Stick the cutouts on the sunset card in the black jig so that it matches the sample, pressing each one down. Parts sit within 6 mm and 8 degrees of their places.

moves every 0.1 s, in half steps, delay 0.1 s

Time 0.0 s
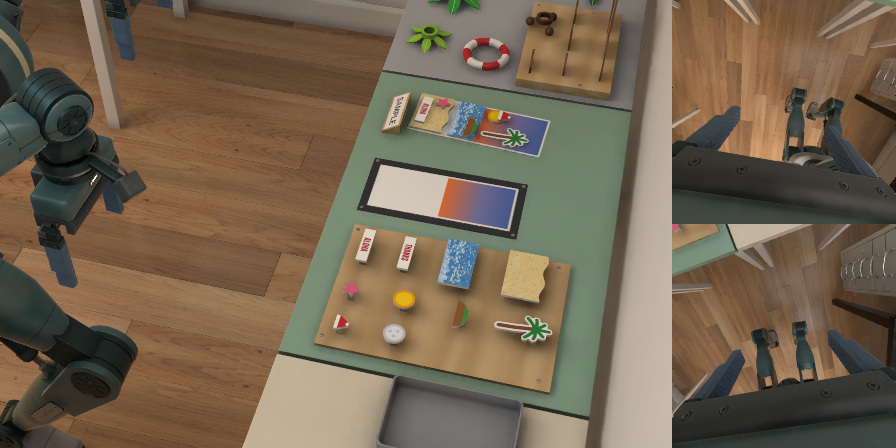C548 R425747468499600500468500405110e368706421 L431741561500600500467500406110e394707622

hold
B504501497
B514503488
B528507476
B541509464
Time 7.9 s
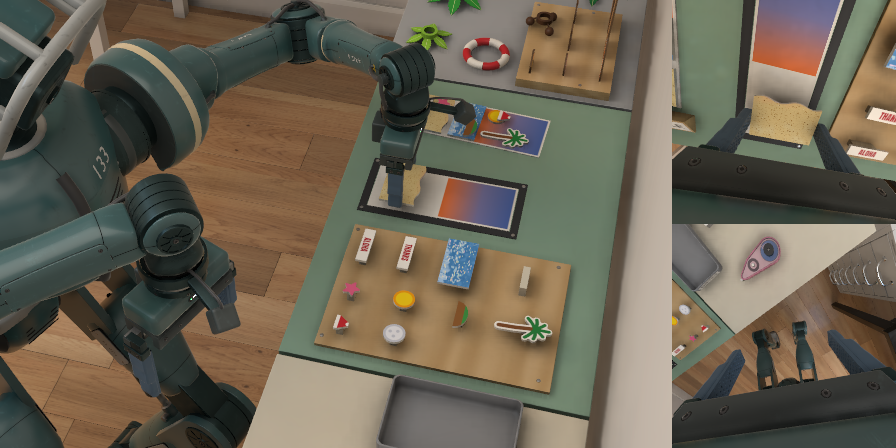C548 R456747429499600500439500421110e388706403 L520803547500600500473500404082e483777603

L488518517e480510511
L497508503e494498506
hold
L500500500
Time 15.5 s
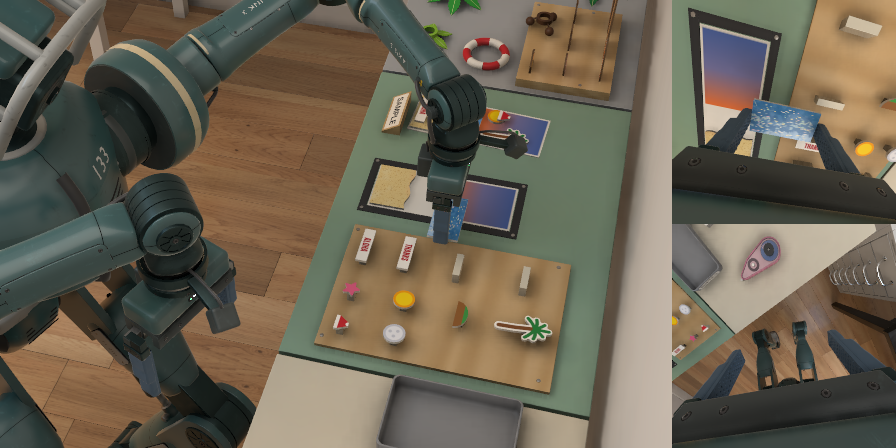C548 R456747429499600500439500421110e388706403 L536797523500600500473500404082e495736589

L485534585
L488540571
L491538548
L495530524
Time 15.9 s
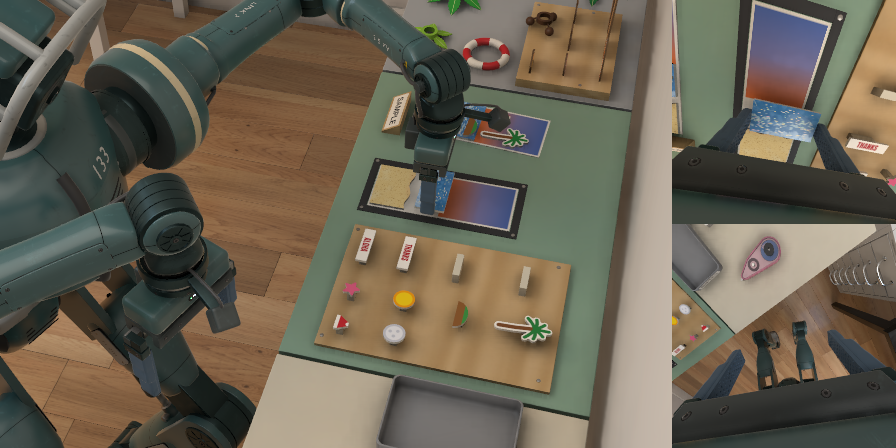C548 R456747429499600500439500421110e388706403 L532802541500600499473499404082e487754602

L498518510
hold
hold
hold
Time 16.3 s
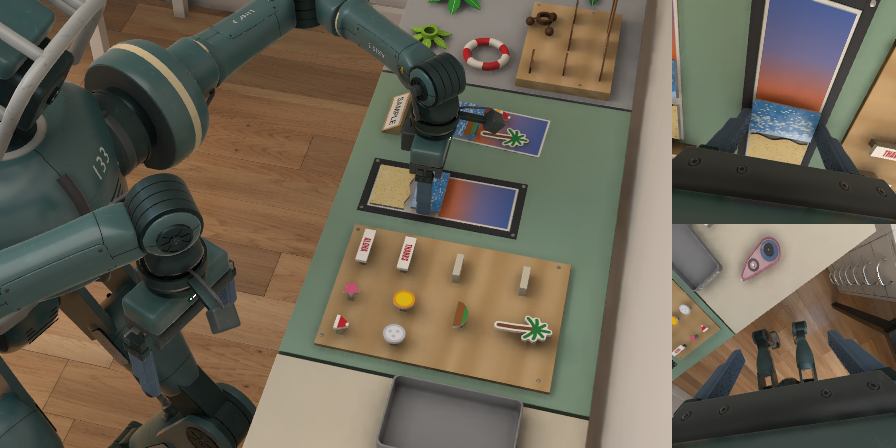C548 R456747429499600500439500421110e388706403 L532807546499600500473500404082e485759604

L500504497
L499510499
L499510499
L500506500500500500510
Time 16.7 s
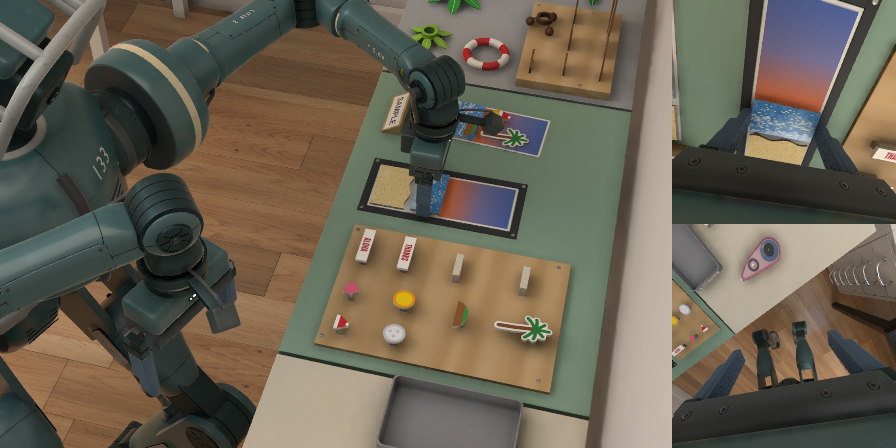C548 R456747429499600500439500421110e388706403 L531808546499600500473500404082e485759604

L500502500500500500506
hold
hold
L501498499
L501492499
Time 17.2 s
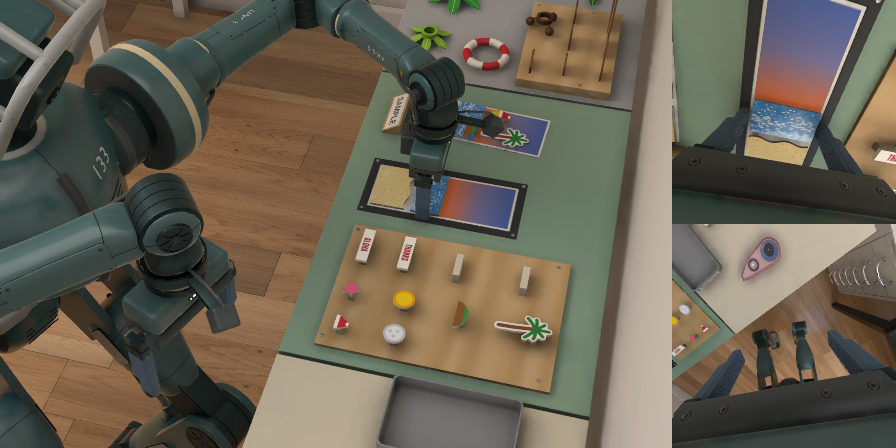C548 R456747429499600500439500421110e388706403 L531809546499600500473500404088e485759604

L501486499
hold
hold
hold
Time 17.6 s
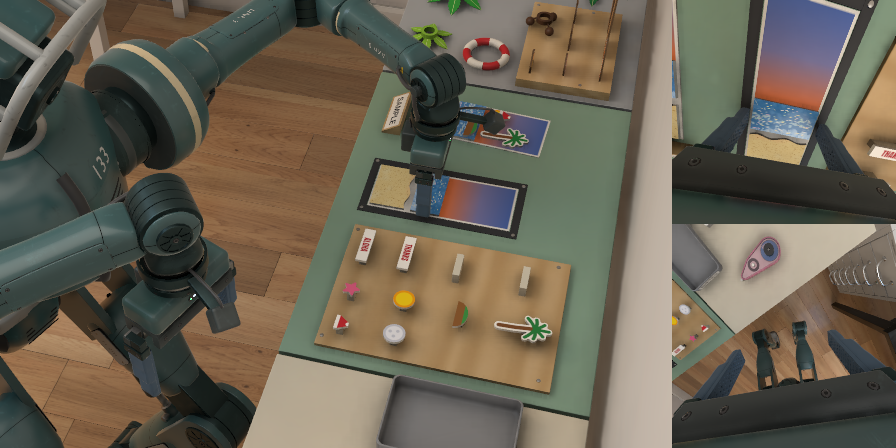C548 R456747429499600500439500421110e388706403 L532807545499600500473500404088e486758604

L500500500500500500470
hold
hold
hold
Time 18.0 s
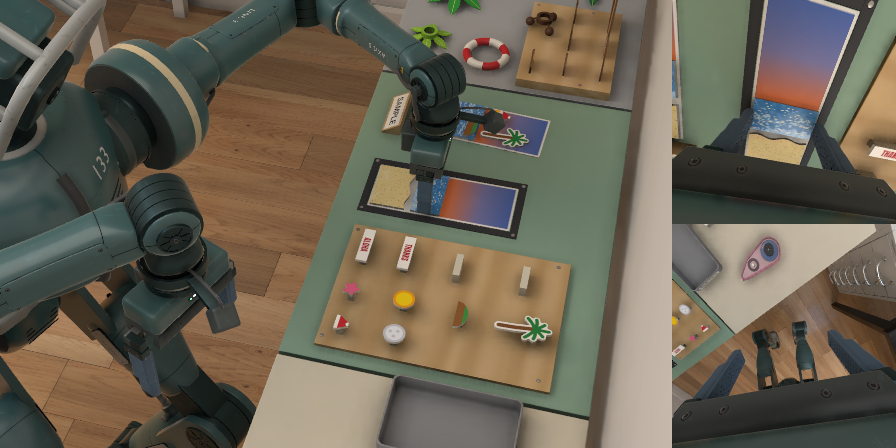C548 R456747429499600500439500421110e388706403 L532807545499600500473500404072e486758604

hold
hold
L500502500
L500508500
L500514500
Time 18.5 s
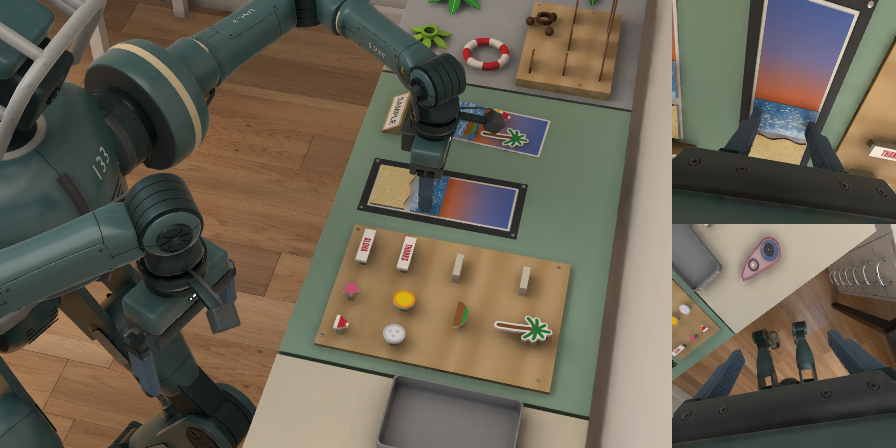C548 R456747429499600500439500421110e388706403 L532807545500600500473500404058e486758604

L500514500
L500512500
hold
hold
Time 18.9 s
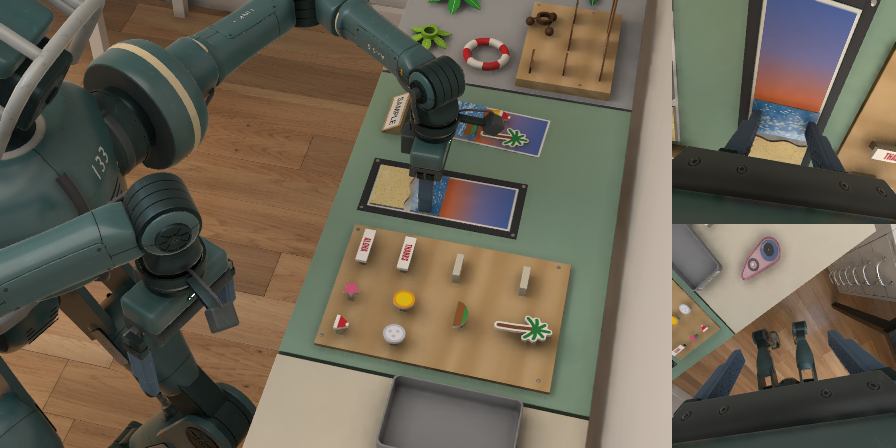C548 R456747429499600500439500421110e388706403 L532808545500600500473500404058e486759604

L500502500
L500492500
L500490500
hold
hold
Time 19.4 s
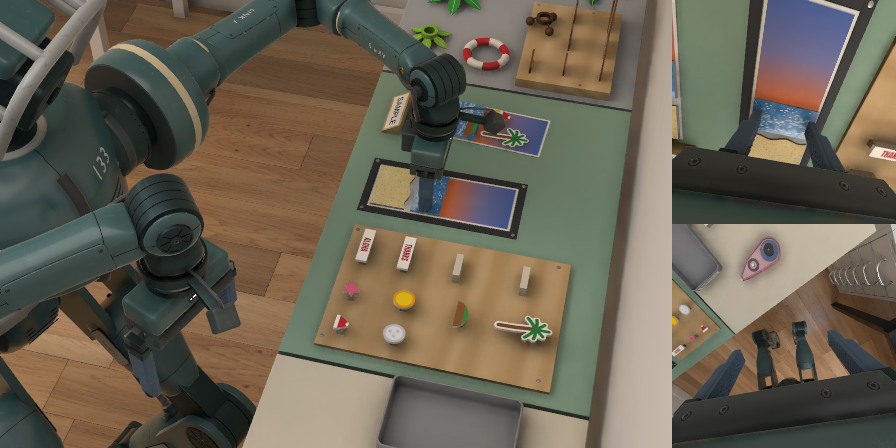C548 R456747429499600500439500421110e388706403 L532807545499600500473500404058e486758604

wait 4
L501500501e500500500
Le500500500
Le497502500
Re500500500 L500498497500498500468e506560492
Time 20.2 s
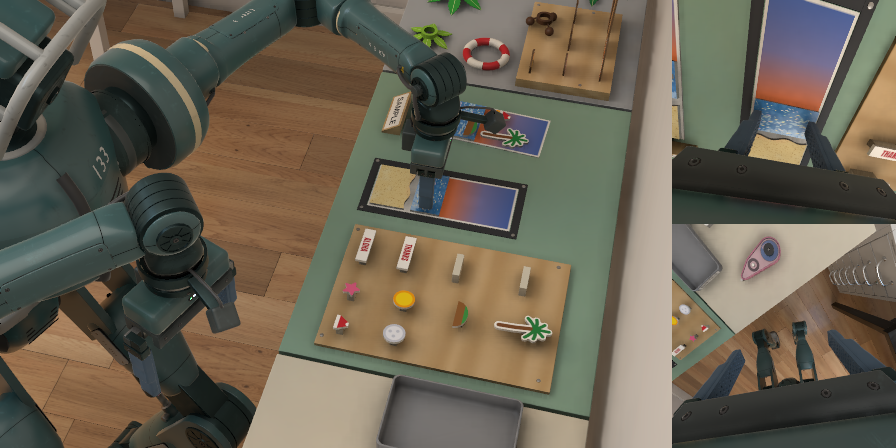C548 R456747429499600500439500421110e388706403 L532807546499600500473500404058e486758604

L503488489e516574479
L507480473e529582464
L509474458e537570455
L513468442e552568433
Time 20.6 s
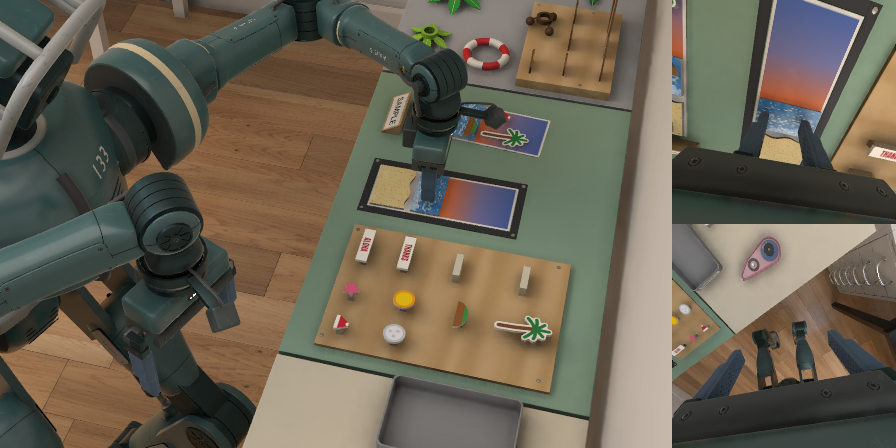C548 R456747429499600500439500421110e388706403 L532806546499600500475500403040e486766604

L521460427500502500500e560554419
L526460418500500500500e562520417
L529470413500498500500e556490423
L532478407500496500500e552478421
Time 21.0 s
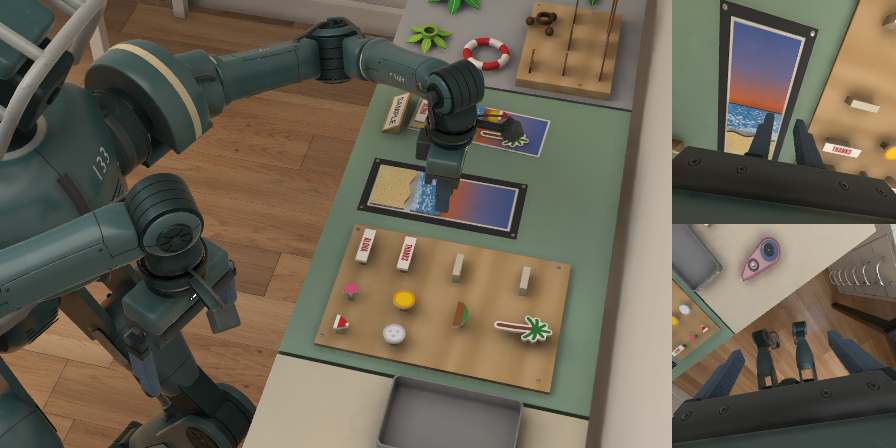C548 R456747429499600500439499421110e388706403 L536800533499600500474500403026e496775589

L532488401499496499500e546478419
L534498400499496499500e539476420
L532504401e533470420
L532504401500496500500e528464420
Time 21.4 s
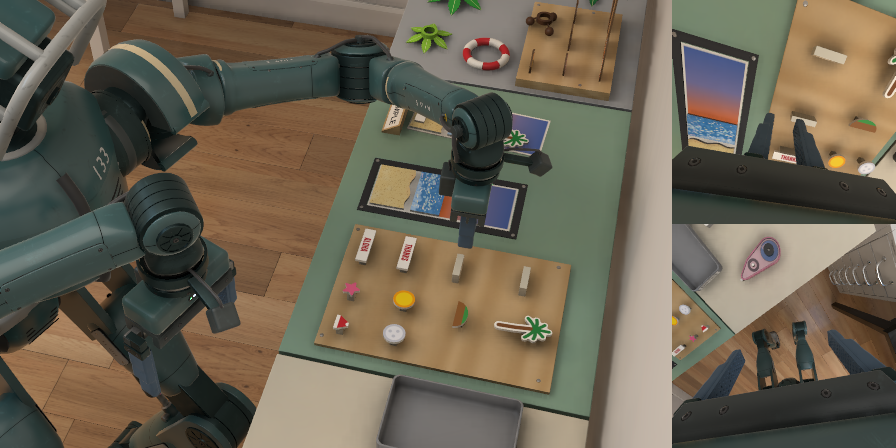C548 R456747429499600500439499421110e388706403 L543797511499600500477500403026e506771573

L532504401e524458415
L534506403499496499500e518466410
L534506406e511476405
L531506411499498499500
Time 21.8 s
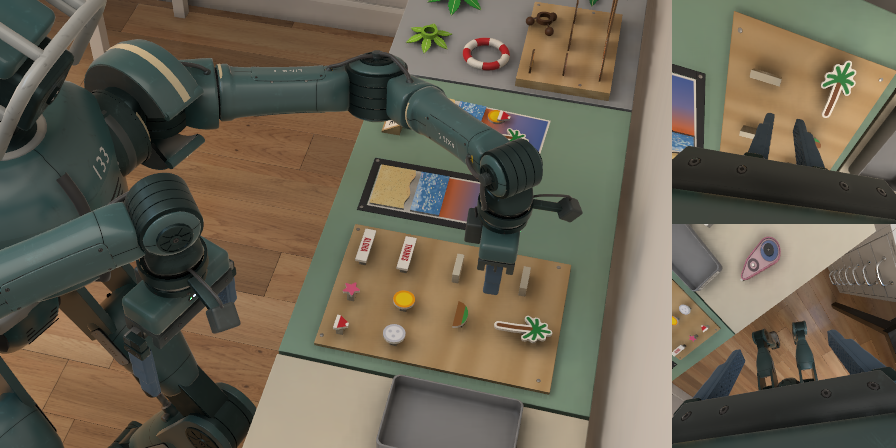C548 R456747429499600500439499421110e388706403 L550797491498600501480500402026e512763554

L522504431499498499500
L515504455
L507504479
hold
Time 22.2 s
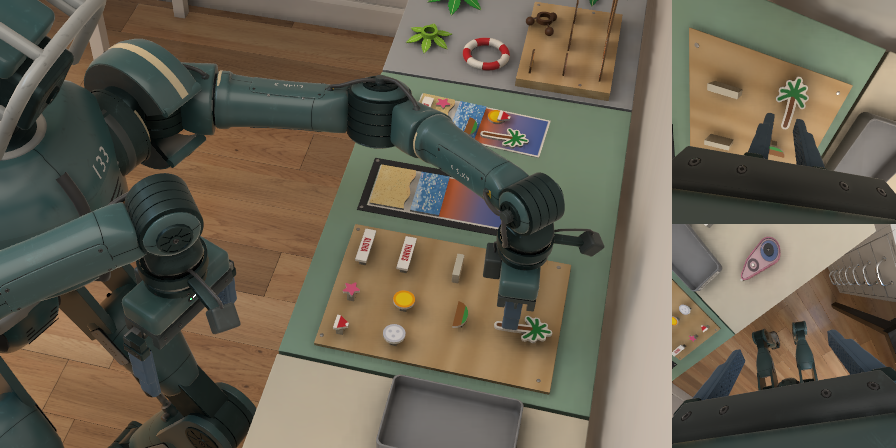C548 R456747429499600500439499421110e388706403 L554798478499600501481500402026e512760538

hold
hold
L501514499500500500494
L503524497
L501526496
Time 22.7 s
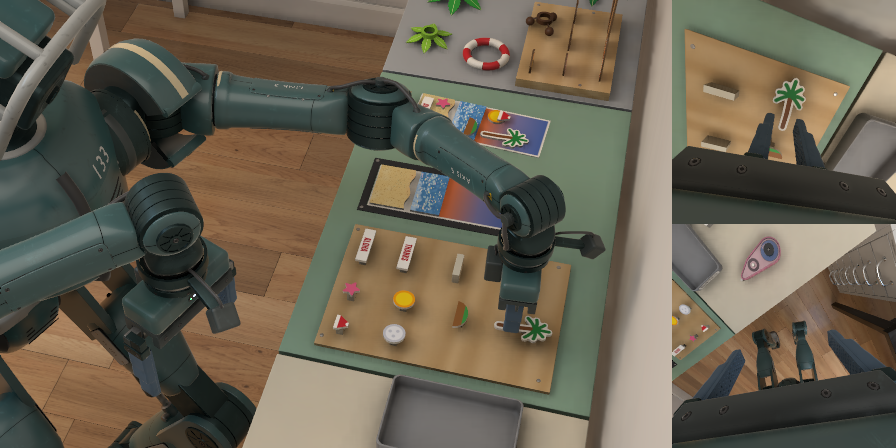C548 R456747429499600500439500421110e388706403 L554799478499600500481500402026e512761537

L500516497
L500508500
hold
hold
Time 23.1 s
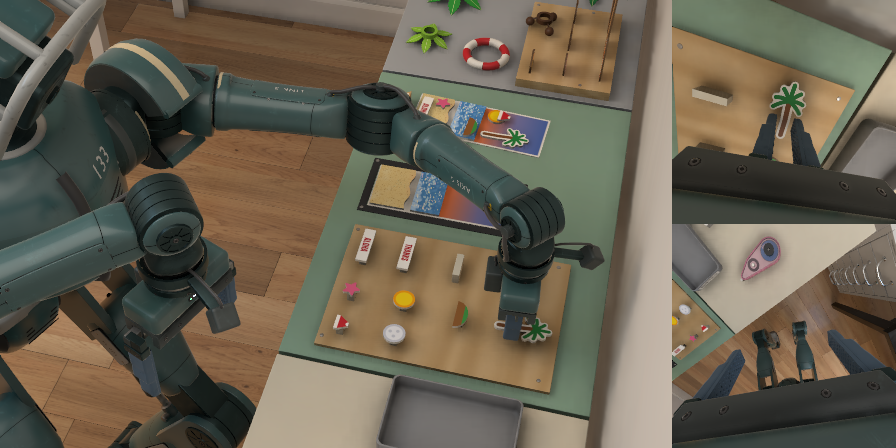C548 R456747429499600500439500421110e388706403 L554803477499600500480500402020e511762537

L500500500500500500488
hold
hold
hold
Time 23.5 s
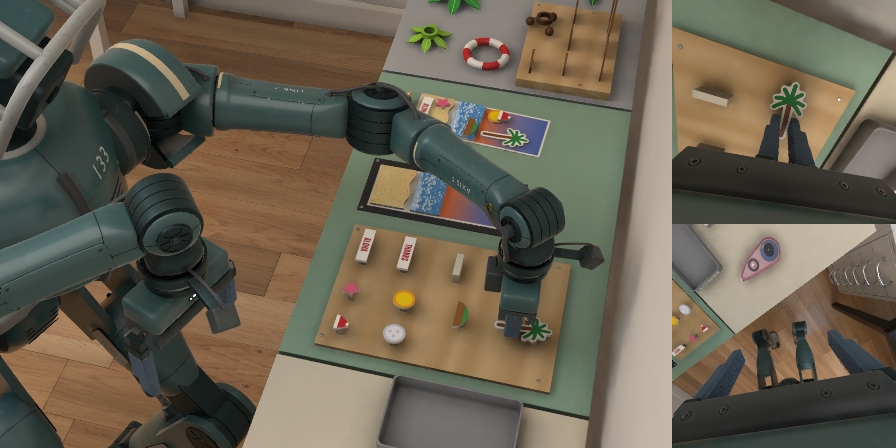C548 R456747429499600500439500421110e388706403 L554803477499600500481500402011e511762537

hold
L500496500
L499490504
L496484521
L491480542
L486480575
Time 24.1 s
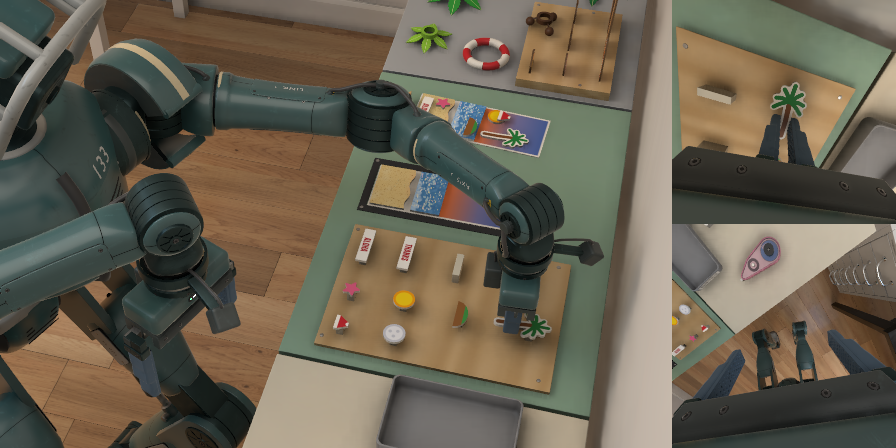C548 R456747429499600500439500421110e388706403 L554801479499600500480500402011e512762539

L480482597
L477486611
L477490614
L477494614
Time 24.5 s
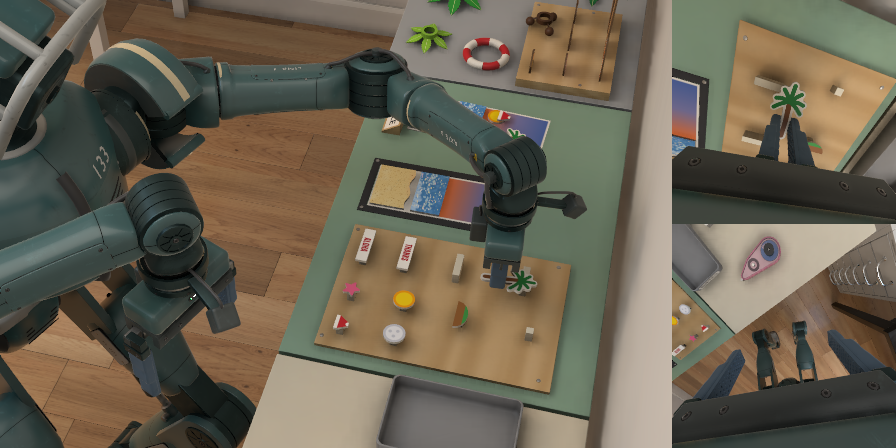C548 R456747429499600500439500421110e388706403 L550797497500600500481500402011e511762558

L477500617
L477510617
L477522611
L482534593
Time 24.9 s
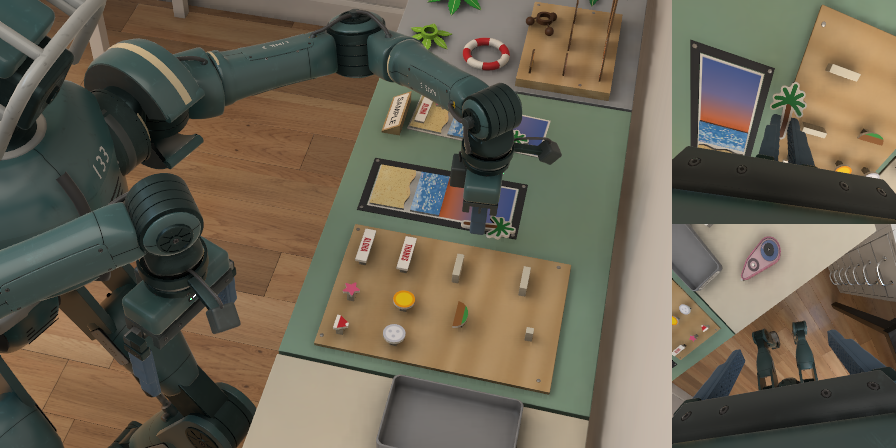C548 R456747429499600500439500421110e388706403 L546798521499600500481500402011e504762580

L485542571
L491540542
L497530520
L499516504
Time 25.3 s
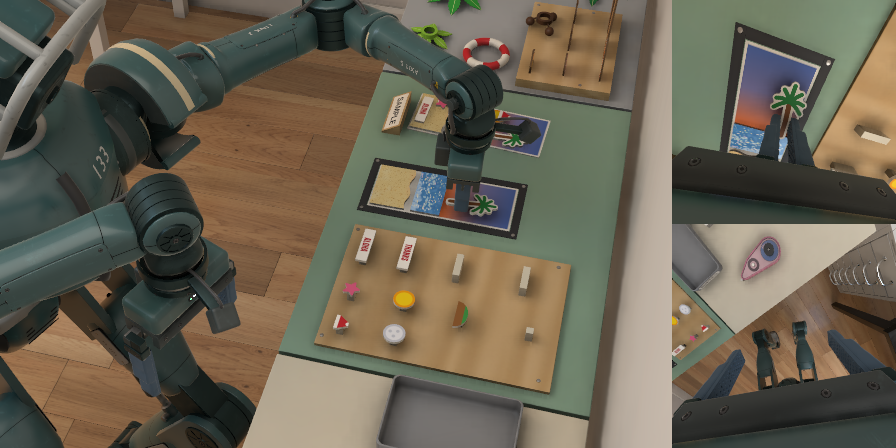C548 R456747429499600500439500421110e388706403 L543805536499600500481500402011e495762594

L500506500
hold
hold
L501504499
L503508497500498500500
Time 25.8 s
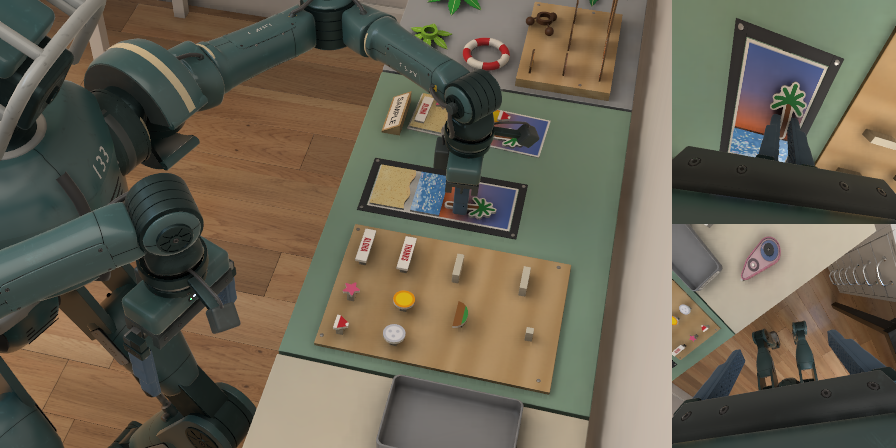C548 R456747429499600500439500421110e388706403 L543808537499600500481500402011e495762594

L503508497
L501506499500500500506
hold
hold
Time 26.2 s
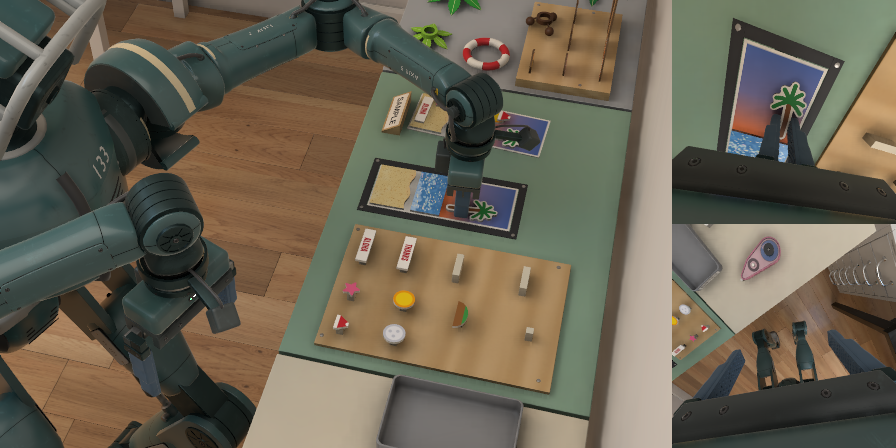C548 R456747429499600500439500421110e388706403 L543809537499600500481500402014e495762594

hold
L500500500
L500492500
L501486499500500500483
L511488497
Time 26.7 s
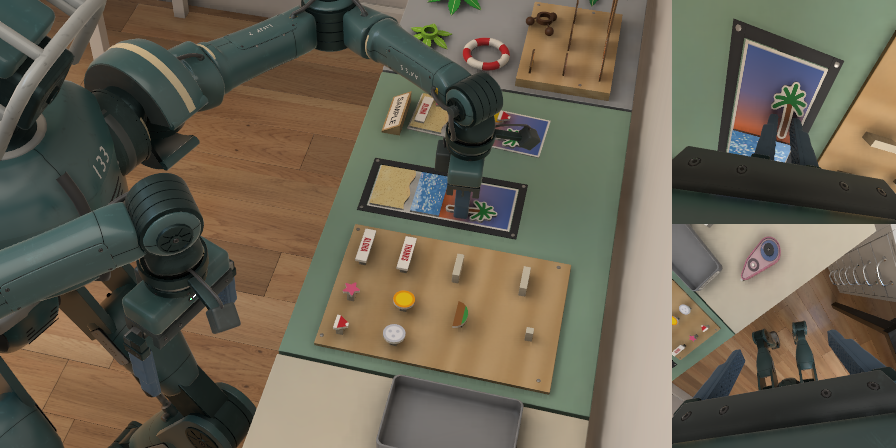C548 R456747429499600500439500421110e388706403 L543808537499600500481500402017e495762594

L521496496
L518500496
hold
L500504500
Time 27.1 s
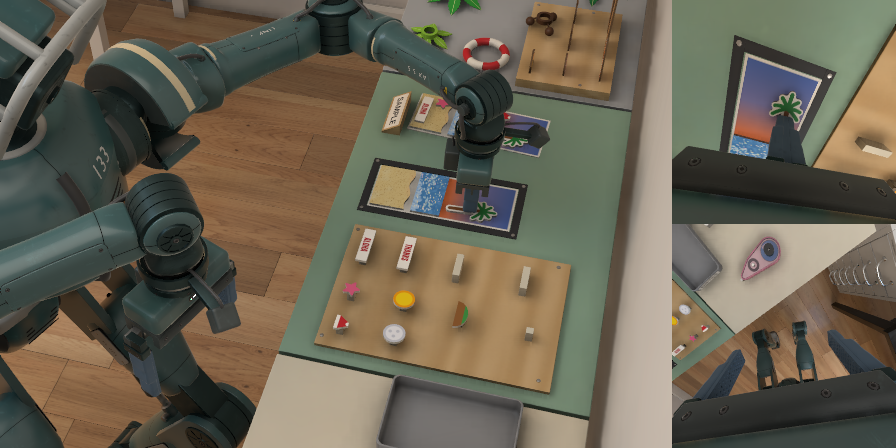C548 R456747429499600500439500421110e388706403 L546807536499600500481500402000e497763592

L499510501
L499514501
L500514500
hold
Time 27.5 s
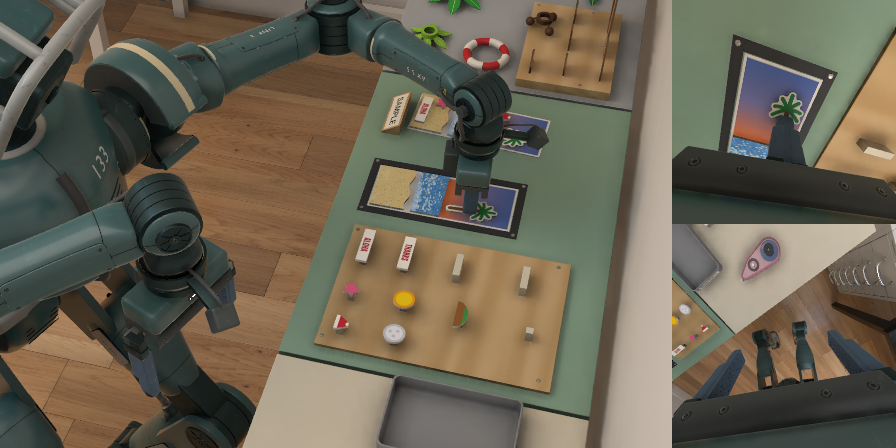C548 R456747429499600500439500421110e388706403 L546808536499600500481500402000e497763592

hold
hold
L500498500
L499480496500500503540
L490458481499500501540
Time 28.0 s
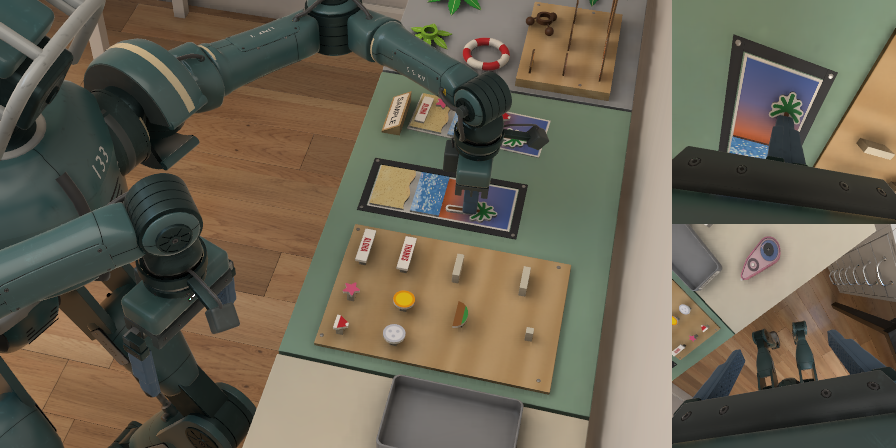C548 R456747429499600500439500421110e388706403 L546808536499600500481500402000e497763592

L478448463500502500540
L463456439500504500532
L453470417500504500500
L446484407500506500500
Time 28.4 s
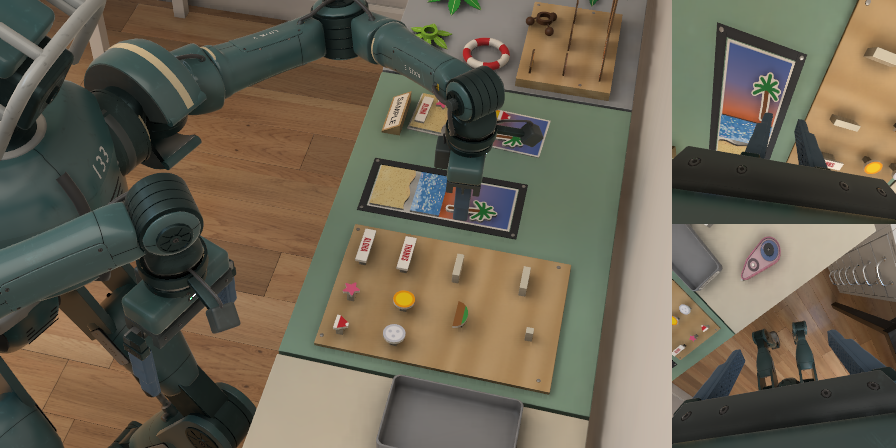C548 R456747429499600500439500421110e388706403 L542799529499600500480500402031e499762588

L443496405500506500500
L443504405500506500500e528506442
L443506405499504501500e528502434
L445506409499504501500
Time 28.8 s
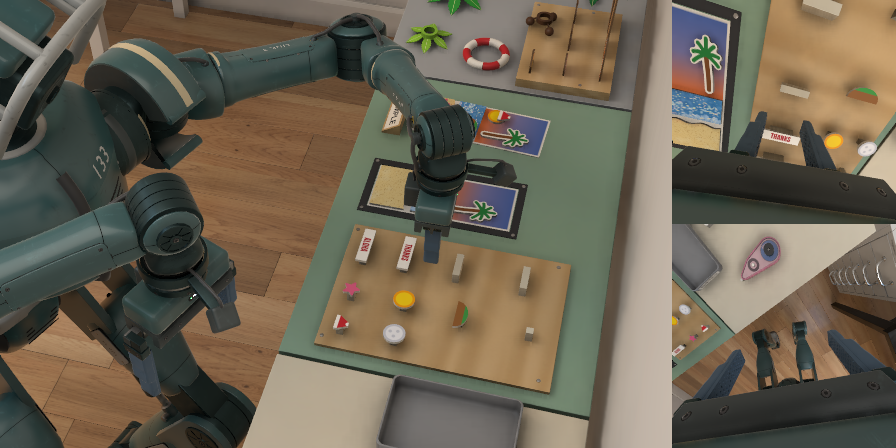C548 R456747429499600500439499421110e388706403 L529797507500600501475500403045e505764577

L449506416499504501500
L463504436500504500500e515496452
L476502459e509484472
L490500481
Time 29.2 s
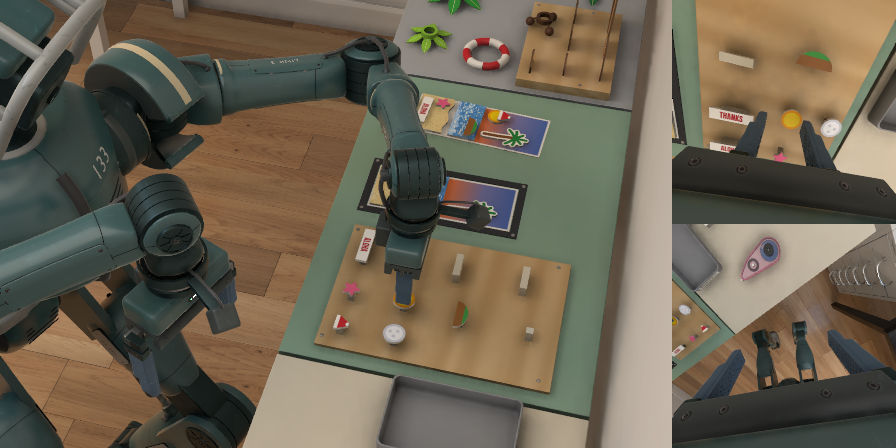C548 R456747429499600500439500421110e388706403 L520798492499600501473500404045e510764564

hold
L500500500
hold
L500502500500502500494
L500512500
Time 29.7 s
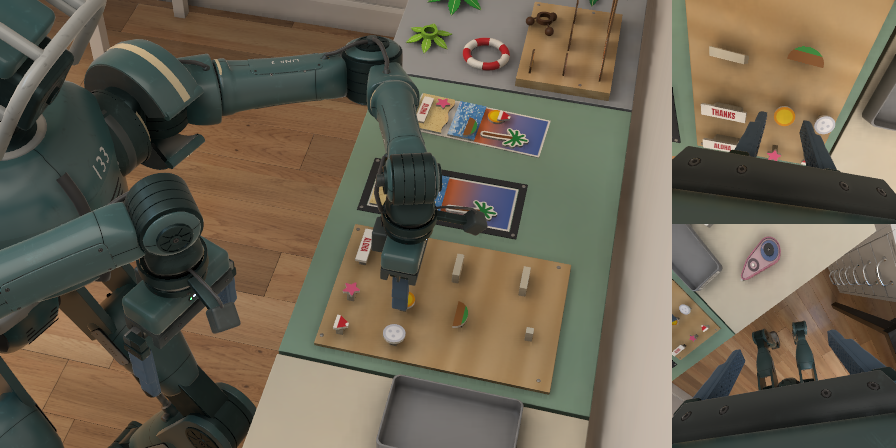C548 R456747429499600500439500421110e388706403 L519798490499600500473500404045e510762563

L499522499
L499524499
L500518500
hold
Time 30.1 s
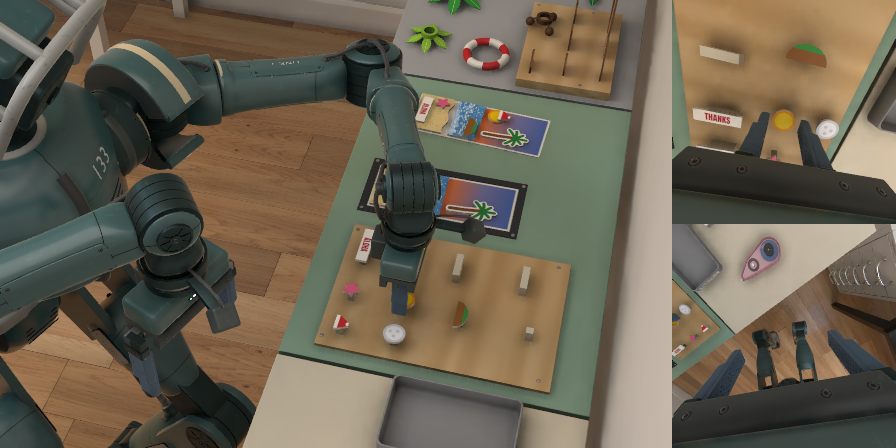C548 R456747429499600500439500421110e388706403 L519802490499600500472500404039e510764563

hold
hold
L500500500500500500487
hold
hold
